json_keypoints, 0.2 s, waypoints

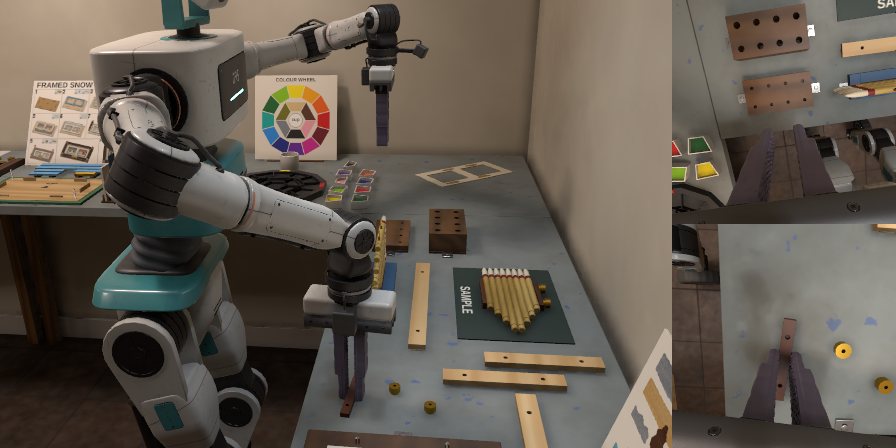R 377 -348 14, 0 0 -100, 99 -15 0, 13. L 408 269 249, 0 0 -100, -4 -100 0, 24. Base. Camera 447 -1201 628, -9 92 -37, 100 9 -3
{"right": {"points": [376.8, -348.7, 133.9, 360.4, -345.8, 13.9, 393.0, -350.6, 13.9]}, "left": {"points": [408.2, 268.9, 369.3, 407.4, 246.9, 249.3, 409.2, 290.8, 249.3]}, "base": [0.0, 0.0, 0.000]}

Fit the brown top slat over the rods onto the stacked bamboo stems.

{"right": {"points": [376.7, -348.8, 139.9, 366.8, -346.8, 19.9, 386.6, -349.7, 19.9]}, "base": [0.1, 0.0, 0.000]}
